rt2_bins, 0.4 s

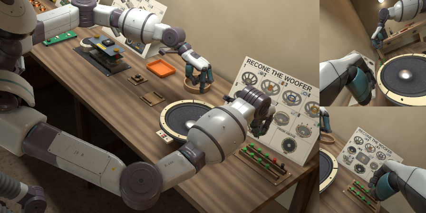R 942 -290 185, 6 3 -100, 86 50 7, 2, tips 22 48 153, 33 68 154, 9 74 154. L 857 43 166, 11 -32 -94, -57 75 -33, 0, tips 29 -55 100, 26 -60 154, 8 -55 93. Base. Camera 215 -1285 1172, 26 75 -60, 95 -30 3

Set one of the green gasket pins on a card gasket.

0 82 194 128 128 127 165 255 128 128 128 128 128 128 128 128 128 128 128 128 128 128 128 255 128 128 128 128 128 128 128 128 128 128 128 128
